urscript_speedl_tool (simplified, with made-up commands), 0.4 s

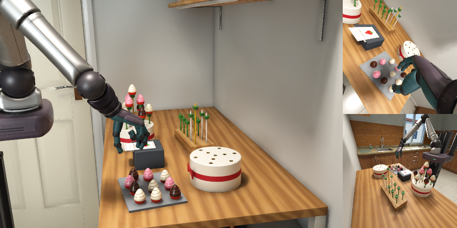R -137 381 1021, -1 100 0, 82 1 57, 50, tips 15 15 124, 23 79 126, 6 80 125, -10 40 66, -22 39 59. Base. Camera 550, -1 26 96, 100 3 0

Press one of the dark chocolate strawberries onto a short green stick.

speedl(in_tool([-0.003, 0.008, 0.138, -0.01, -0.01, -0.47]), a=5)
rq_move(136)
set_thumb([0.000, 0.006, 0.000])
set_index([0.000, -0.006, 0.000])
set_middle([0.001, -0.007, 0.000])
set_ring([0.001, -0.001, 0.000])
set_little([0.002, 0.000, 0.000])
set_base([0.000, 0.000, 0.000])
